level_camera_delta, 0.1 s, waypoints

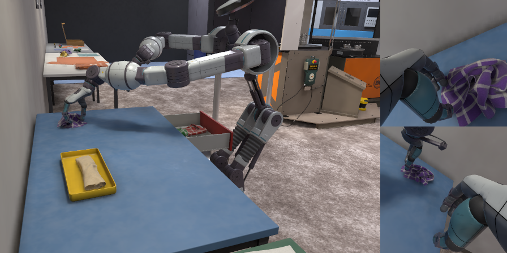R -391 438 1922, -13 99 -6, -92 -15 -36, 50, tips 21 23 153, 30 93 154, 6 94 154. L -577 540 1624, 0 100 -1, 78 1 63, 42, tips 22 -28 153, 30 -90 154, 6 -90 154. Base. Camera 1433, 1 33 94, 100 -4 0

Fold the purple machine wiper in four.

R499500499500500500499t500500500i500500500m500500500 L501511501501500500501t500501500i500499500m500501500 B499500500
